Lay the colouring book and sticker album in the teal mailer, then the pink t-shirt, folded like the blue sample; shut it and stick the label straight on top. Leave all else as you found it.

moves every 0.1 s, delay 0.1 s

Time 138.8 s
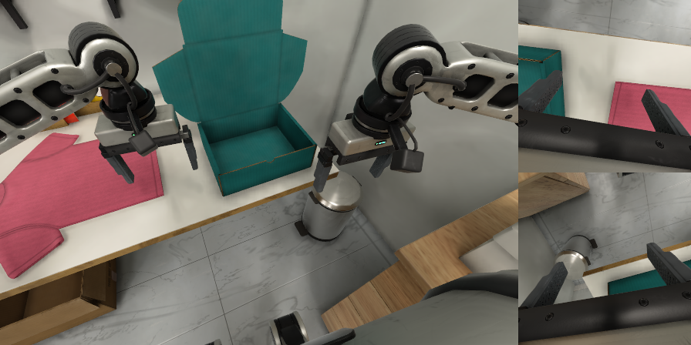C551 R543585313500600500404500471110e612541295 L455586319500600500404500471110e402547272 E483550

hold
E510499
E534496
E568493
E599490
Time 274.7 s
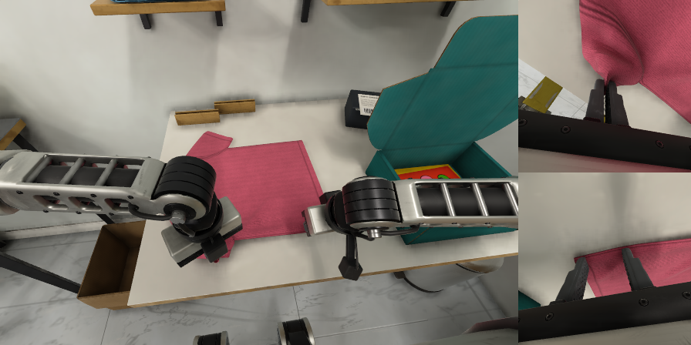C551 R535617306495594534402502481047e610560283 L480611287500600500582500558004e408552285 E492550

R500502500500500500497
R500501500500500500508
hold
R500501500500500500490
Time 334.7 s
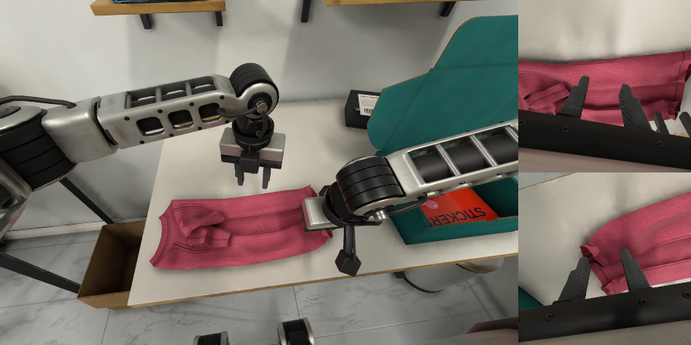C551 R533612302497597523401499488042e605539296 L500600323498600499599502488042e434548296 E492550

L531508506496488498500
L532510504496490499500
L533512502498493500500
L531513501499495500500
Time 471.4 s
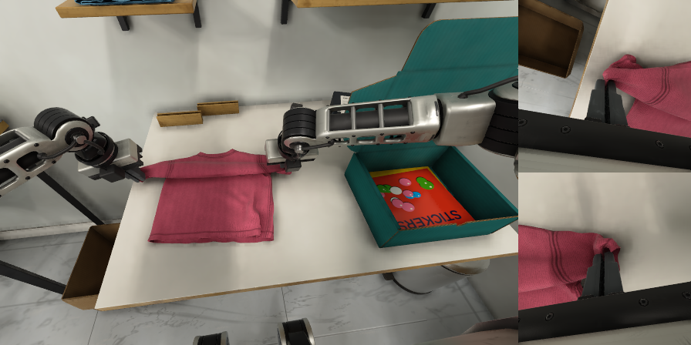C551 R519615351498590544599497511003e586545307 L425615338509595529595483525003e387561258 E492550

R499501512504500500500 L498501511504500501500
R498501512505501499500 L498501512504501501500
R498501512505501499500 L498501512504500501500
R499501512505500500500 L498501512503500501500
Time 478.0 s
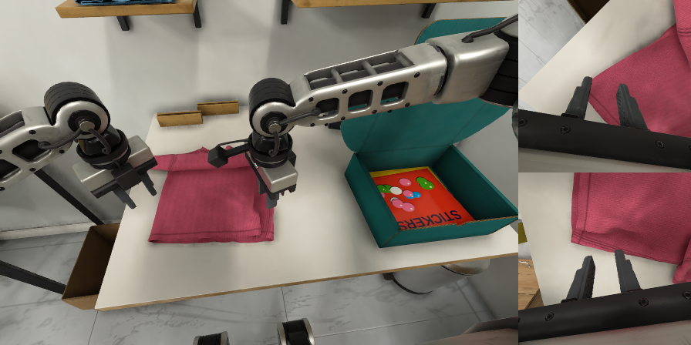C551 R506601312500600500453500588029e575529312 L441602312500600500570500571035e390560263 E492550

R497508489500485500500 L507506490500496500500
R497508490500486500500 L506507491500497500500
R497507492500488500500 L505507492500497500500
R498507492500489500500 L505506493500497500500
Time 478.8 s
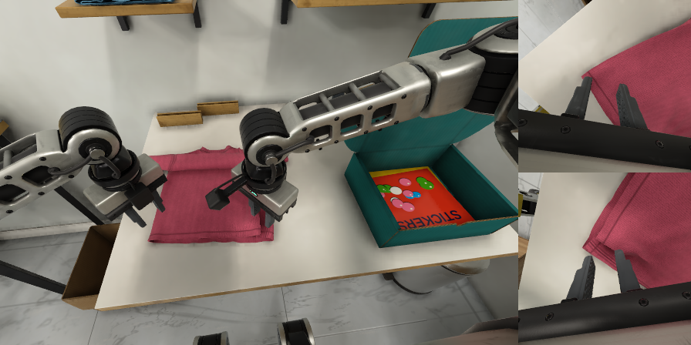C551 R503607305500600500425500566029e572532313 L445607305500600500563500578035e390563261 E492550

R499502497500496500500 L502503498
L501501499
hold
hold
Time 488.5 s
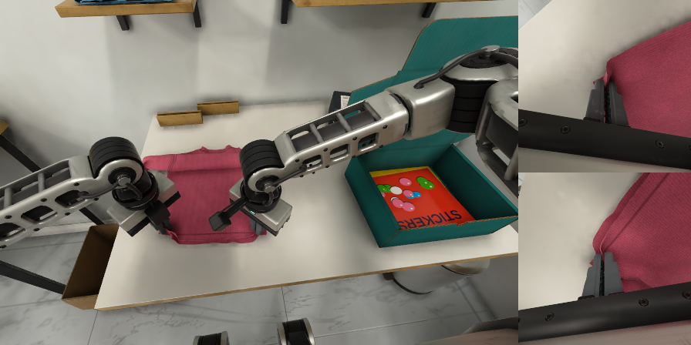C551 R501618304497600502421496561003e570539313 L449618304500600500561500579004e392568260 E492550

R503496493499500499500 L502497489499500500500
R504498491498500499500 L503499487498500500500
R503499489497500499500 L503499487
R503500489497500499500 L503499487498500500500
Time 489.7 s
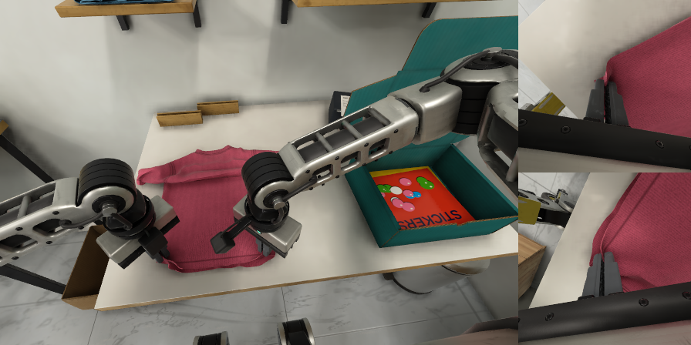C551 R505617290500600494421504561003e571540312 L452617287501600493561505579004e390569254 E492550

R502501490499500500500 L502501487
R502501490 L502502487499500500500
R503501491499500500500 L503501487498500500500
R502501491 L502501489
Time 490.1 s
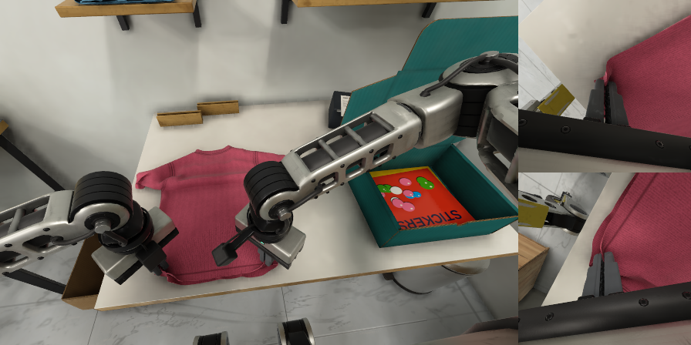C551 R506617286500600493421505561003e571541312 L453617282501600492561505579004e389569253 E492550

R501501493499500499500 L502501492
R501501495 L501501494
hold
L500500499
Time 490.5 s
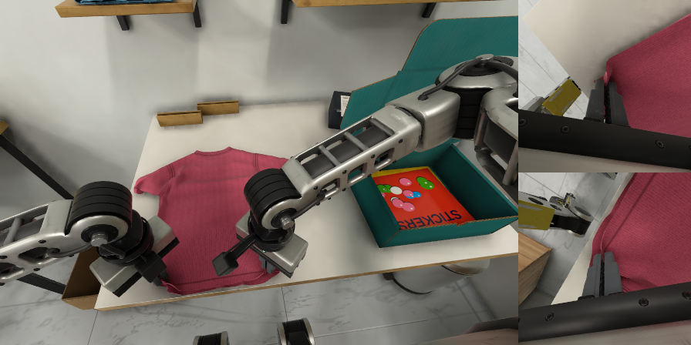C551 R507617283501600492421506561003e571542312 L454618278501600491561506579004e389570251 E492550

hold
hold
L500500500500500500505
hold
hold
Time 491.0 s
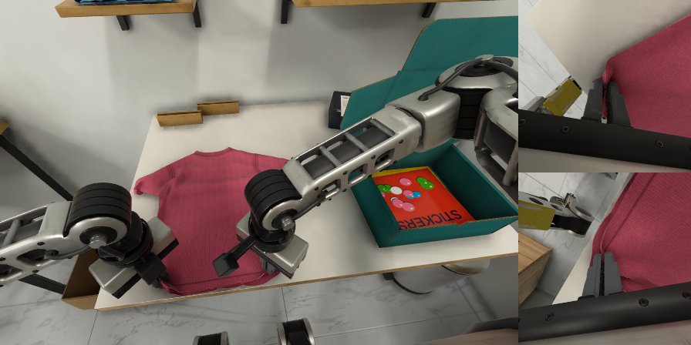C551 R507617283501600492421506561003e571542312 L454618277501600491561506579008e389570251 E492550

hold
L500500500500500500509
hold
L500499500
hold
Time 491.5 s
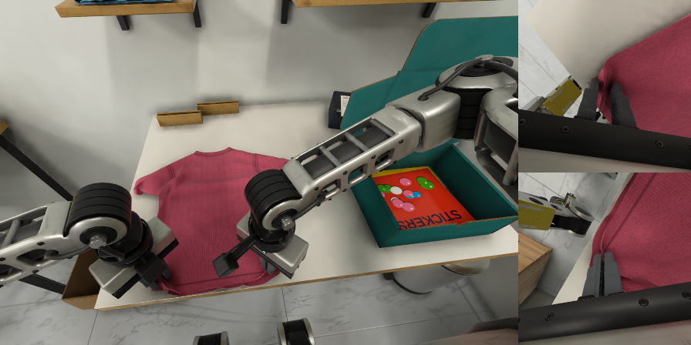C551 R507617283501600492421506561003e571542312 L454617277501600491561506579017e389570251 E492550

L500498501500500500511
L500495501
L500490501
L500486501
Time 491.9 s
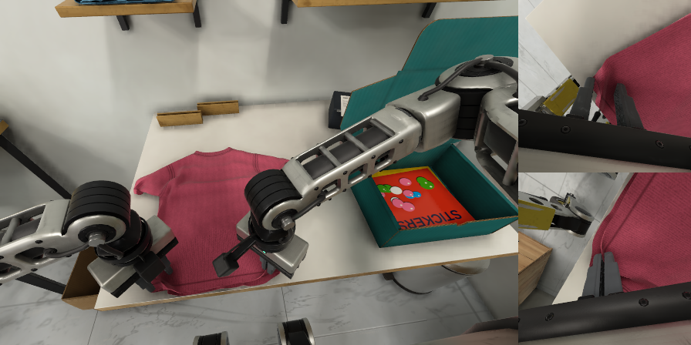C551 R507617283501600492421506561003e571542312 L454616278501600491561506579028e389569252 E492550

L499485503500501500500
L498487506501502499500
L496487510503503499500
L495485513504504498500
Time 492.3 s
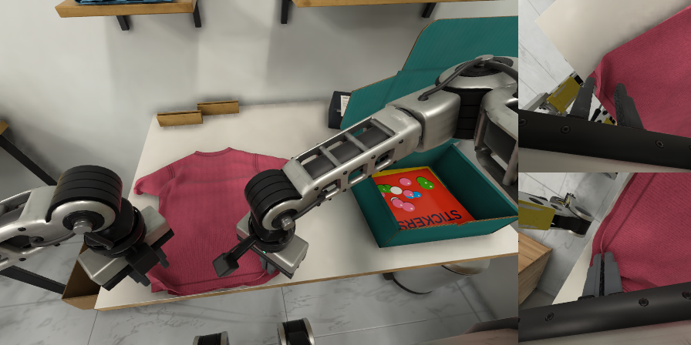C551 R507617283501600492421506561003e571542312 L454610279502600492562505578028e388567254 E492550

L494484517504506498500
L495484522505507498500
L497487525506509498500
L500492528506511499500
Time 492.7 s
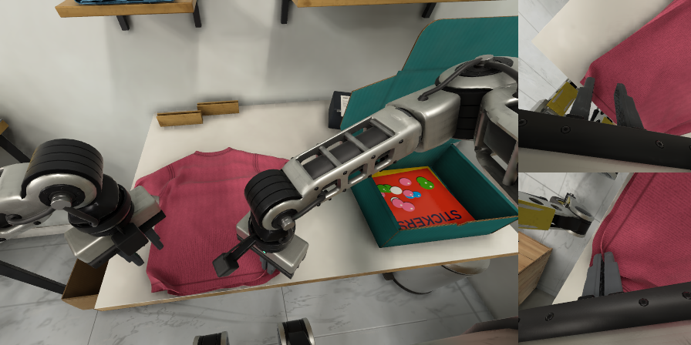C551 R507617283501600492421506561003e571542312 L451603287504600498569498572028e387563255 E492550

L505495530506511500500
L509497531506511501500
L513498531506512502500
L517497532506512502500
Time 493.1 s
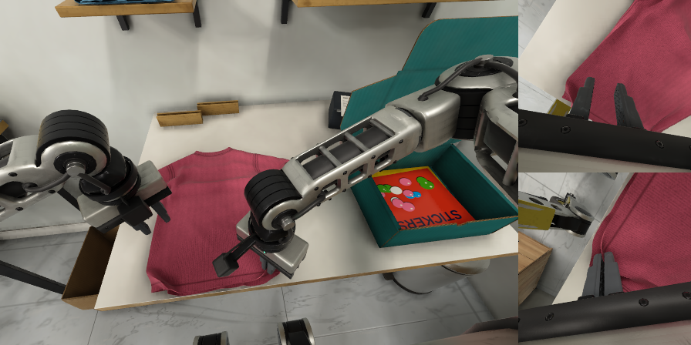C551 R507617283501600492421506561003e571542312 L453600300505600507580492559028e390563261 E492550

L520497532506511501503
L521498531506511501500
L523499530506511501500
L525499529506511501500
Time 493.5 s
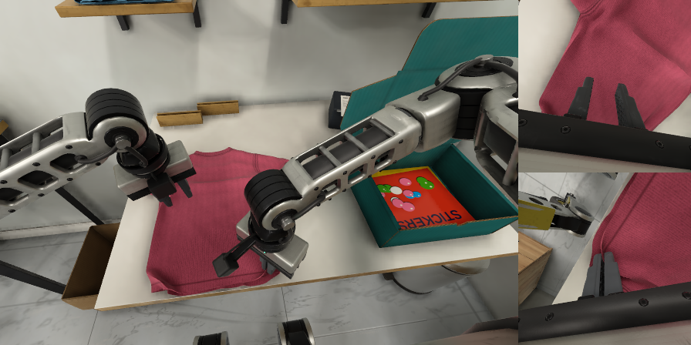C551 R507617283501600492421506561003e571542312 L461599314504599514590490543031e398563271 E492550

L526499526506512501500
L526498525506512501500
L526499522505511501500
L526500520505511501500
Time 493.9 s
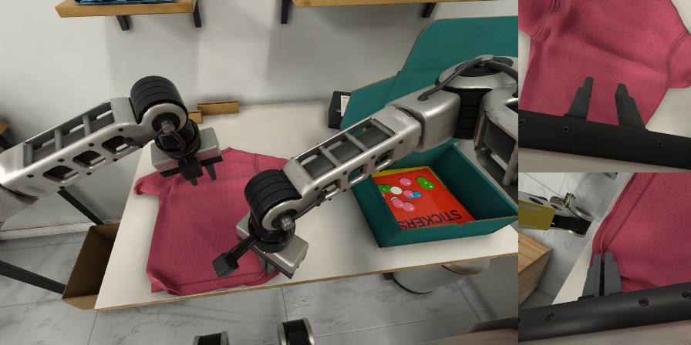C551 R507617283501600492421506561003e571542312 L474599327506597523597489523031e411562282 E492550

L526501518505512502500
L526502517504512503500
L527503516504512503500
L528504515504512502500
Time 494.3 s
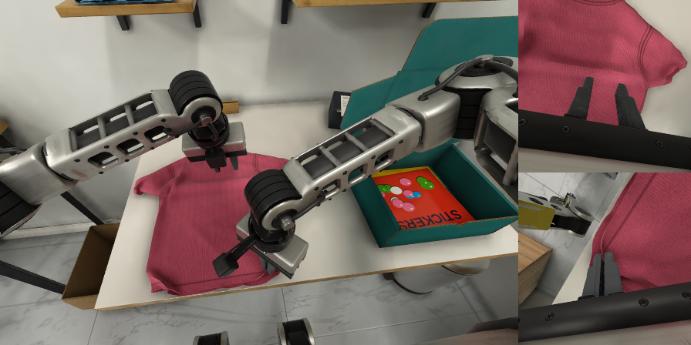C551 R507617283501600492421506561003e571542312 L484600334506596527599491507031e418561287 E492550

L529506514504512503500
L531507515504512503500
L531508513504512503500
L530508511504511502500
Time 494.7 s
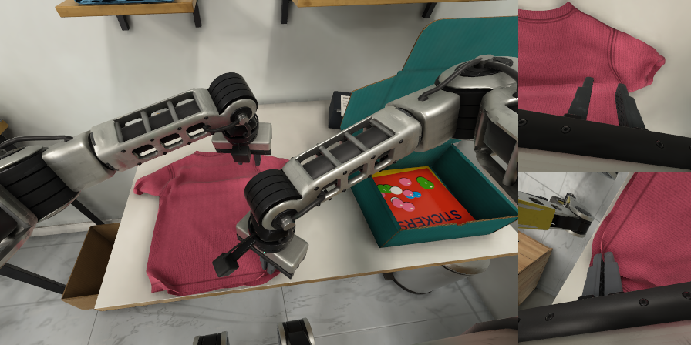C551 R507617283501600492421506561003e571542312 L497602341508595531599496488031e430559291 E492550

L528507509503509502500
L524507506503508502500
L520505505503507501500
L515504504502506501500
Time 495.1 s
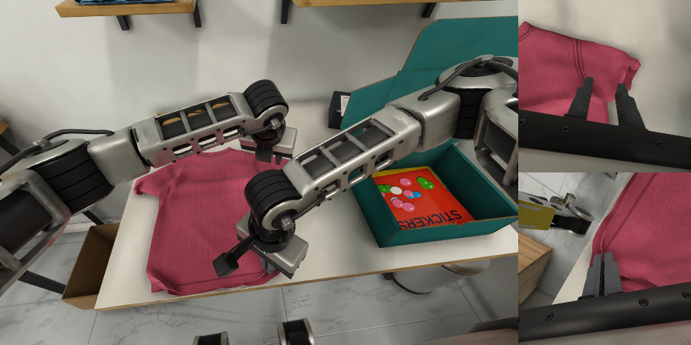C551 R507617283501600492421506561003e571542312 L510605345509594534596501473031e441558293 E492550

L511503502501504501500
L505501501
hold
hold
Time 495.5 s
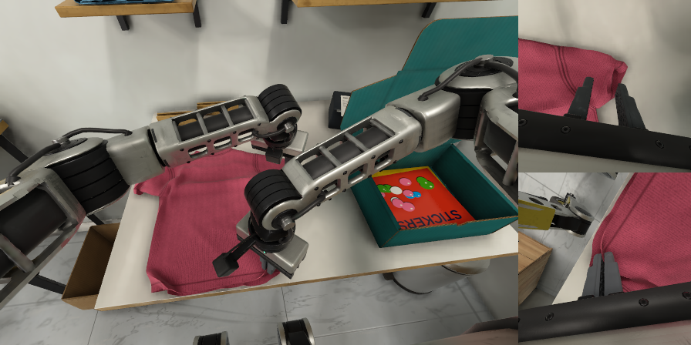C551 R507617283501600492421506561003e571542312 L514607346509593535594503467031e445558294 E492550

hold
L501502501499501500500
L502504501498502500500
L504505502498503499500
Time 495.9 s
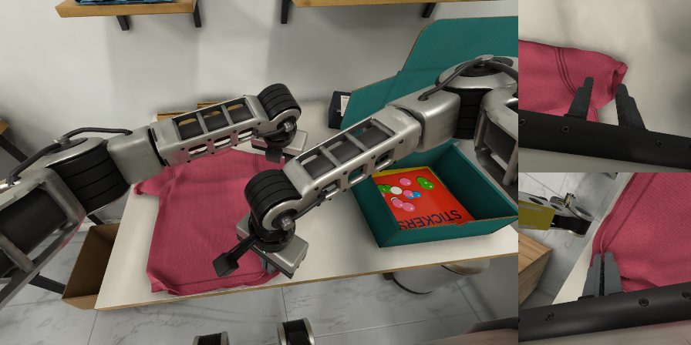C551 R507617283501600492421506561003e571542312 L515607347510593534594502466031e446558294 E492550

L504506502498504499500
L503508502497504500500
L503510502497504500500
L503511503498503500500
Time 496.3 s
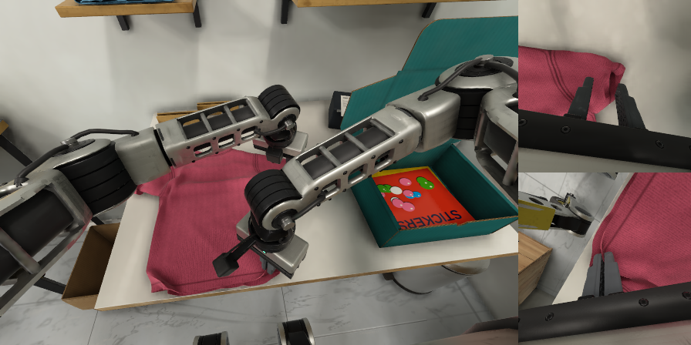C551 R507617283501600492421506561003e571542312 L516610348512595530592500461031e448558294 E492550

L502512503499502500500
L502511502
L501509501
L500505501
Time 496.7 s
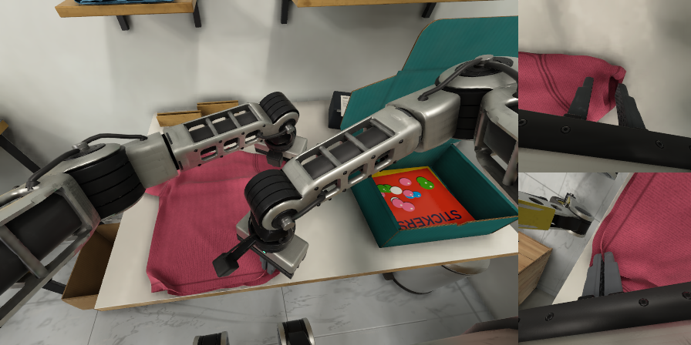C551 R507617283501600492421506561003e571542312 L517616349513595528591500459031e450560293 E492550

hold
hold
L500500500
L500502500
L500504500
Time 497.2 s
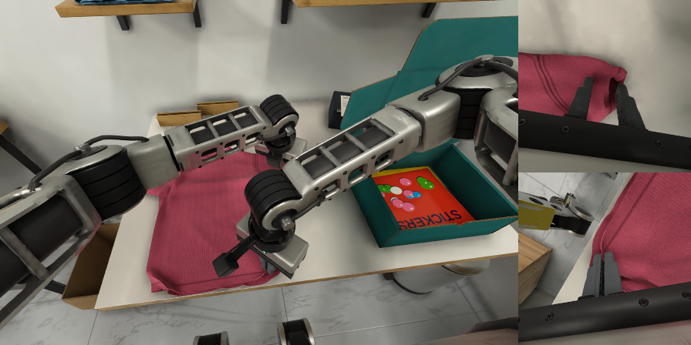C551 R507617283501600492421506561003e571542312 L517616349513595528591500459031e450560293 E492550

L500504500
L500504500
L500504500
L500505500
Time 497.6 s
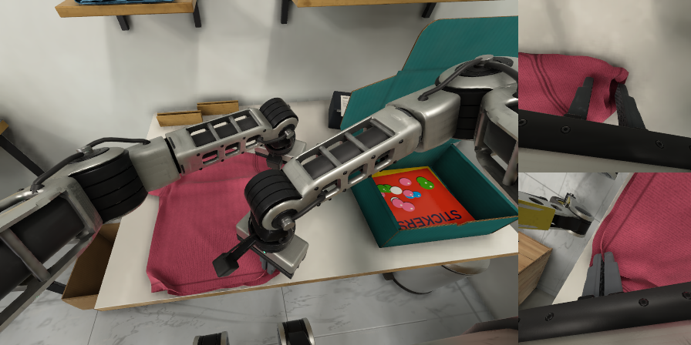C551 R507617283501600492421506561003e571542312 L517618349513595528591500458031e451561292 E492550

L500506500
L500505500500500500492
hold
L499505500499500500503
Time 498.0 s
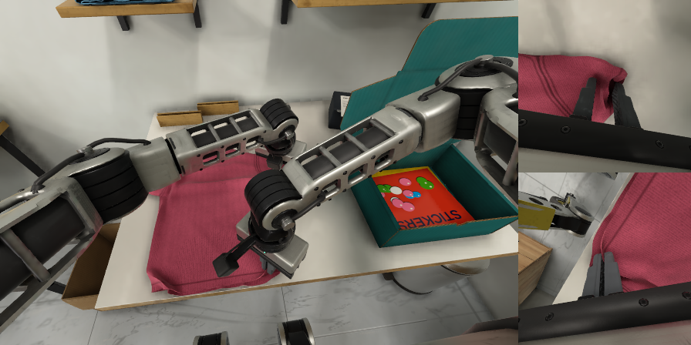C551 R507617283501600492421506561003e571542312 L517618349513595529591500458024e451561293 E492550

R500500500
L499504500499500500492
hold
L498505500
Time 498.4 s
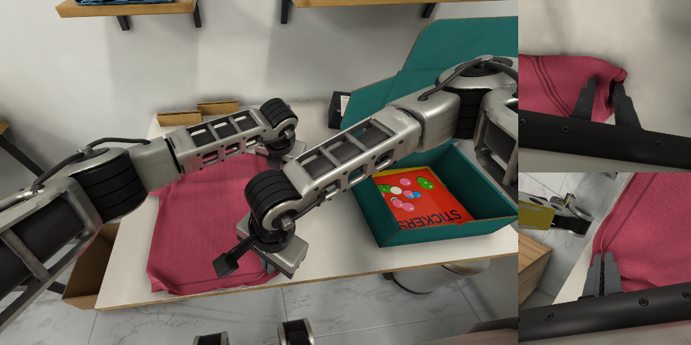C551 R507617283501600492421506561003e571542312 L517618349514595528591499458019e451561292 E492550

hold
L498504500500500501496
hold
L498505500500500500494
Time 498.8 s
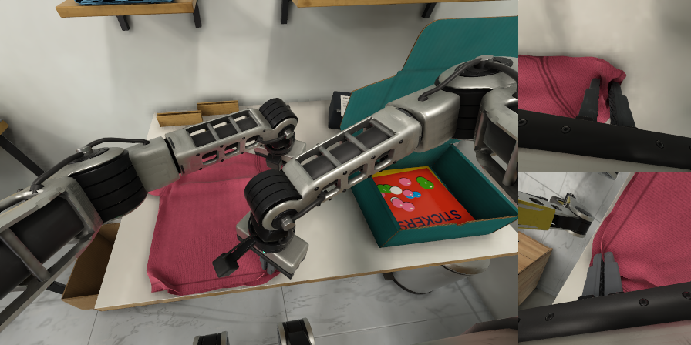C551 R507617283501600492421506561003e571542312 L517618349513595528591500458015e451561293 E492550

hold
L498504500499499500497
L498504501
hold
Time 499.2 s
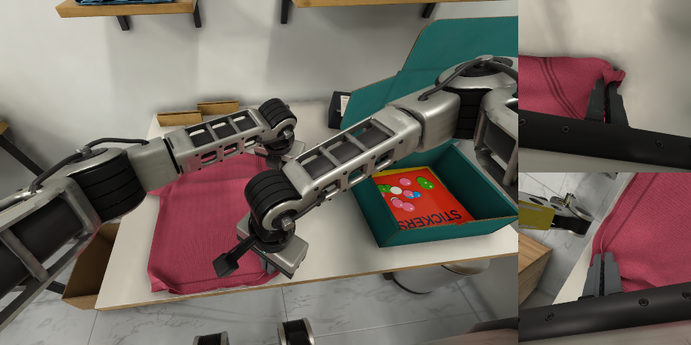C551 R507617283501600492421506561003e571542312 L517618349514595528591499458004e450561292 E492550

hold
hold
L497505501
hold
L498504500
L498505500
hold
hold
hold
L498504500
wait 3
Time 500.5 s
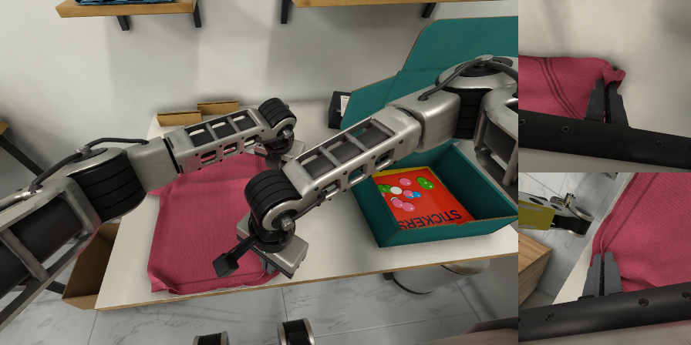C551 R507617283501600492421506561003e571542312 L517618350514595528591499458004e450561293 E492550

L498505500
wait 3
L498504500
hold
hold
L498505500
hold
hold
L498504500
hold
hold
L498505500
hold
hold
L498504500
hold
hold
L498505500
hold
hold
L498504500
hold
hold
L498505500
hold
hold
L498504500
hold
hold
L498505500
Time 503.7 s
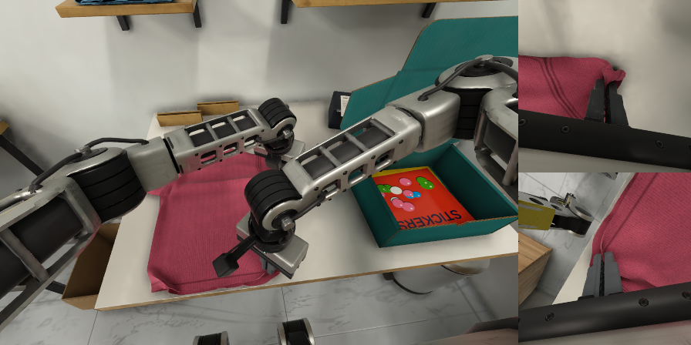C551 R507617283501600492421506561003e571542312 L517618350514595528591499458004e450561293 E492550

hold
hold
L498504500
hold
hold
L498505500
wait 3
L498504500
hold
hold
R500499500 L497501500499499500500
R500498500 L496497500499498500500
R499496500 L496493500499497499500
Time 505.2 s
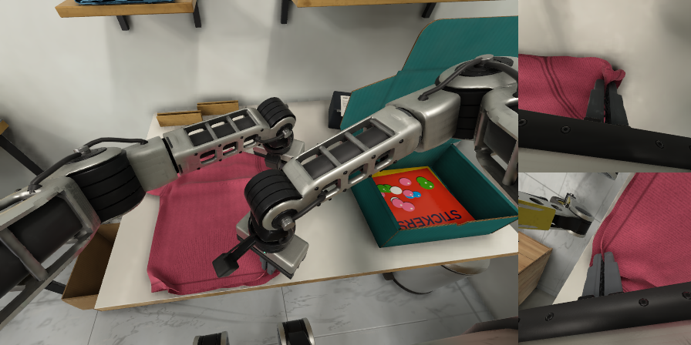C551 R507617283501600492421506561003e571542312 L516618349514595528591499459004e450561292 E492550

R499495500 L497489500498497498500
R499495500500499500500 L496487500498496497500
R499494500 L495486500498495497500
R498493499 L493486499498495497500
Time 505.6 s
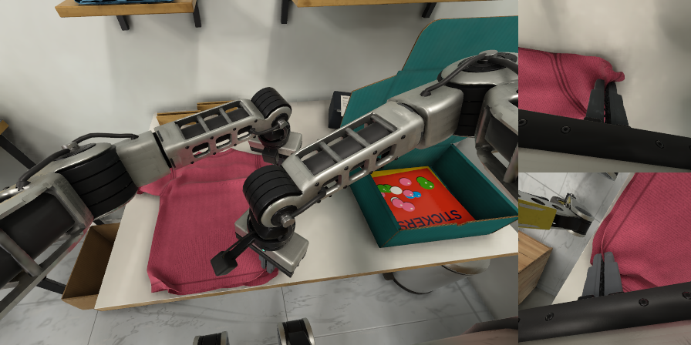C551 R506614283501600492421506560003e570540313 L514612349516595526594494465004e447559293 E492550

R498493499 L492486499497494497500
R497492499501499499500 L491487499497494497500
R497492500501498499500 L489487499497494496500
R496492500 L488488499497494496500
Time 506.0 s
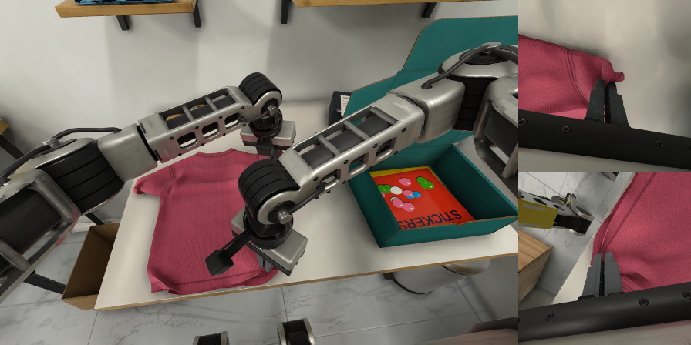C551 R505611283502600493420506560003e569539313 L511607349518595524596489473004e443558293 E492550

R496493499500499500500 L487490499497493497500
R495493499500499499500 L487490499498493496500
R494493499501499499500 L486491499497494496500
R494494499501498499500 L485493498497494496500
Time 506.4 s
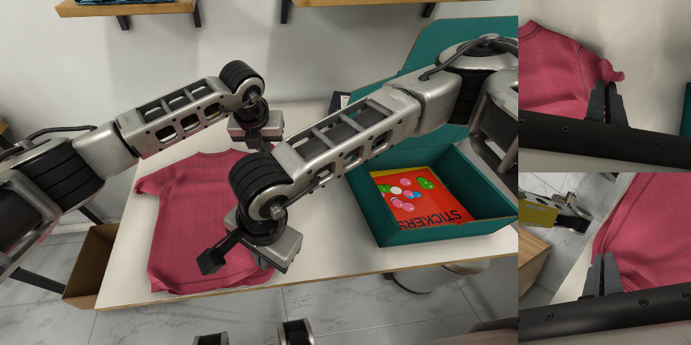C551 R503608283503600493419506558003e567537313 L505602348521595522597482483004e436558293 E492550

R494495499 L485493498497494496500
R493495499500499500500 L485494498497494496500
R493495499501499500500 L484495499497493497500
R493496499501498499500 L484496499497493497500
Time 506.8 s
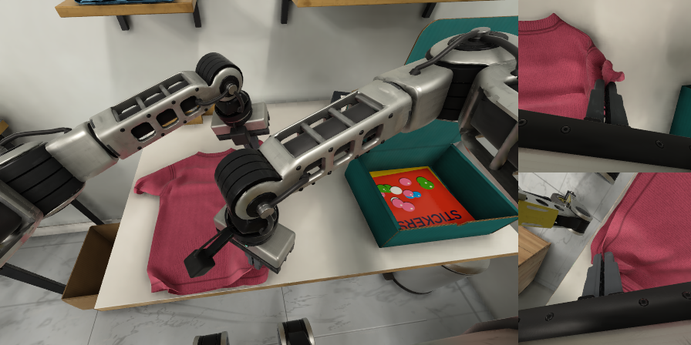C551 R500606282503600494418506557003e563535314 L498599347525595520597476494004e430558291 E492550

R492497499 L484497498497494496500
R492497499501499500500e488495500 L483498498497494496500
R492498498501498500500 L483499498497494496500
R492500498 L484500498497493496500
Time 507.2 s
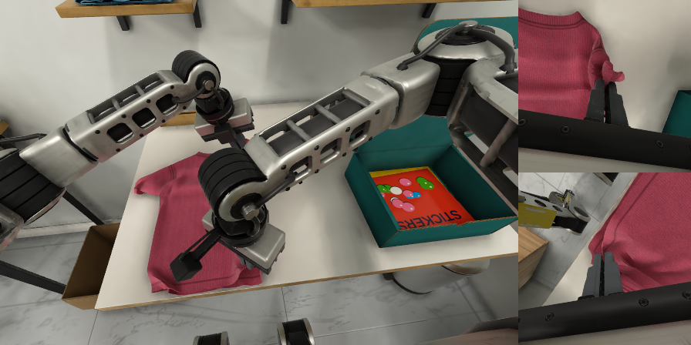C551 R497604281504600496416506555003e558534314 L491598347529594519595470504004e423560289 E492550

R491501499500499499500 L483501498497493497500
R491501499501498499500 L484502498497494497500
R492501498 L484502499497494496500
R493503498501498500500 L484503499497494496500
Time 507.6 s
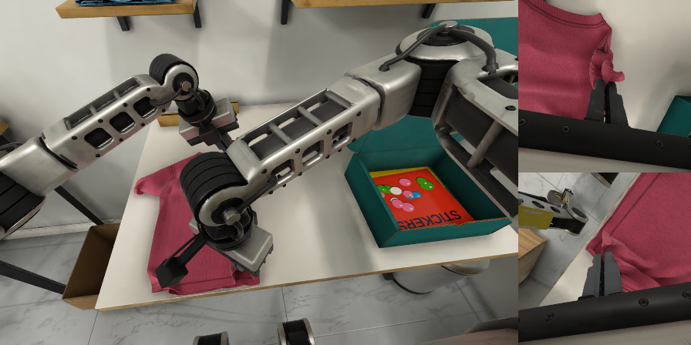C551 R493605281506600497415506553003e553534314 L483598346532593518593465515004e417561286 E492550

R492504499 L485505498497494496500
R492505499501499499500 L485506498498493496500
R493505499501498499500 L486507498498493497500
R494506499 L486507499497494497500
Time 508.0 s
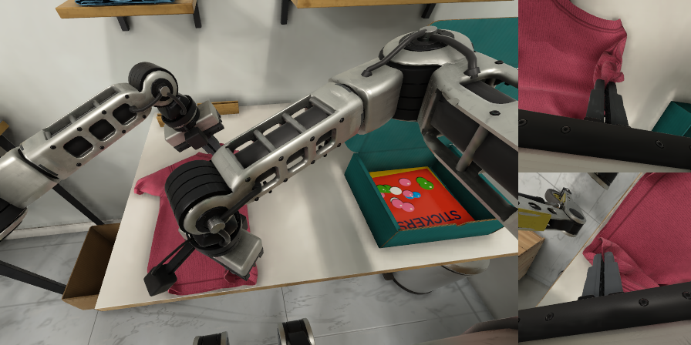C551 R490607280507600499414506551003e549535314 L476601345536592518588461526004e412563282 E492550

R495507499500498500500 L487508499497494496500
R496507499 L488510499497494496500
R496507500501499499500 L489511499497494496500
R496508500501499499500 L490512499497493496500
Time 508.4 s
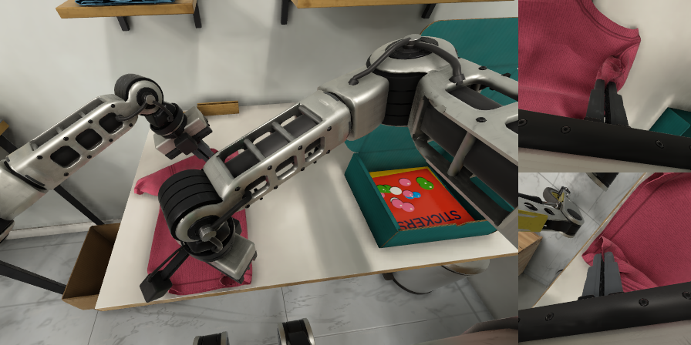C551 R488610280507600499413507549003e546537313 L471604344539590517583457536004e408566278 E492550

R497508499 L491513499498493497500
R498507499500499500500 L493513499498495497500
R499506500 L495512499498496497500
R499505500 L495512499498496498500
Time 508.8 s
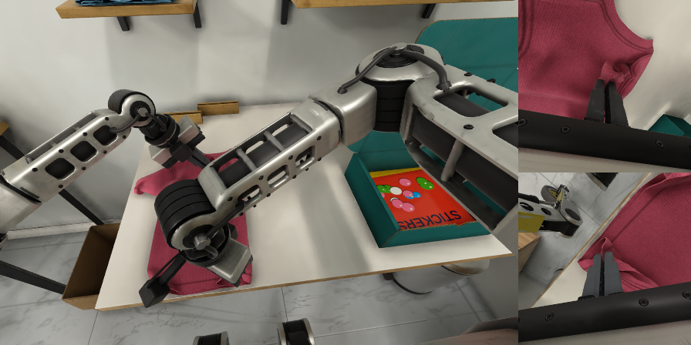C551 R486613280508600500412507548003e543539313 L467610344543589517577454545004e406568274 E492550

R499505500501499500500 L496511500499496498500
R499504500 L497510500499497498500
R500503500 L498508500499498499500
hold
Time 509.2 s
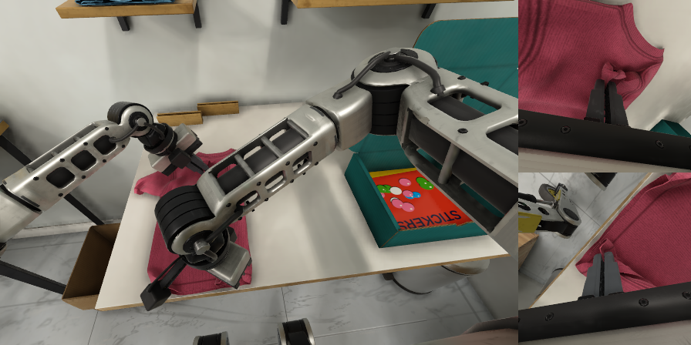C551 R486615280508600501412506547003e542540313 L466615344544588518573453549004e405571272 E492550

hold
hold
R500500500500500500510 L500500500500500500506
R500500500500500500507
hold
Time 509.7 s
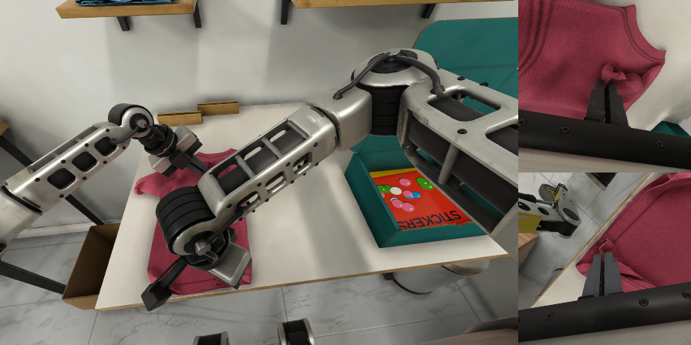C551 R486615280508600501412506547012e542540313 L466615344544588518573453550009e405571272 E492550

hold
hold
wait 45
R500500500500500500508 L500500500500500500508
hold
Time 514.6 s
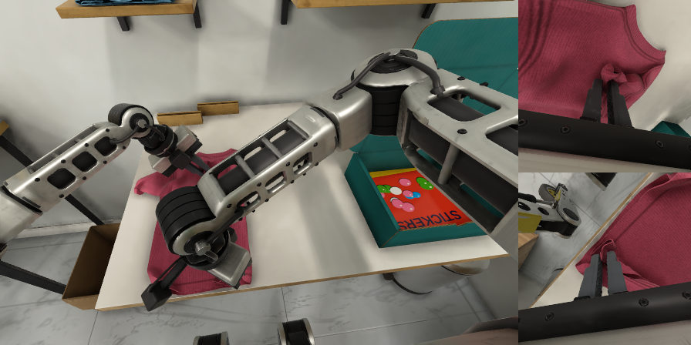C551 R486615280508600501412506547009e542540313 L466615344544588518573453550009e405571272 E492550

R499497500500500500507 L498497499500500500512
R498493500 L495494498
R497488499 L493490498
R497483499 L491487498
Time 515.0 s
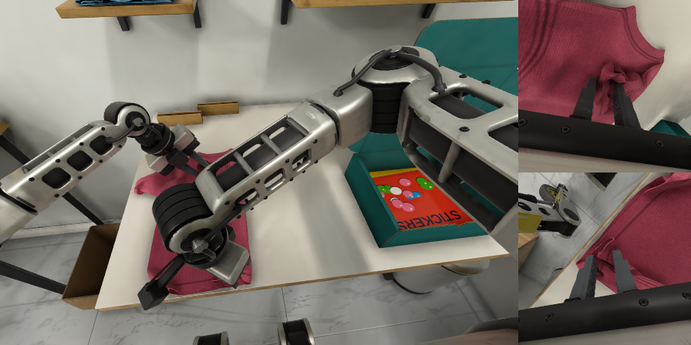C551 R485612280508600501412506547024e542538313 L464613343544588518573453550024e403570271 E492550

R497484500500501500500 L491487498
R498491501500503500500 L494492498
R497495500500506501500 L495495499500500501500
R497495501500508502500 L495495500500499502500
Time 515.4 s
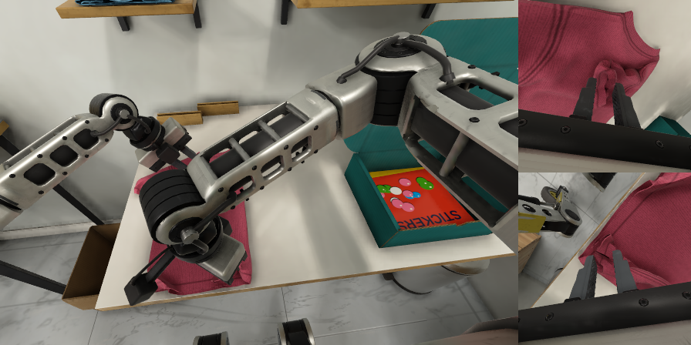C551 R484607280507600501414506551024e542536313 L461609342544588518573454550024e401568270 E492550

R496495501500509503500 L494494500499499503503
R495494501500510503500 L493494499499500503500
R494493500501512503503 L491493499500500503500
R494493500501513504500 L490491499500500503500
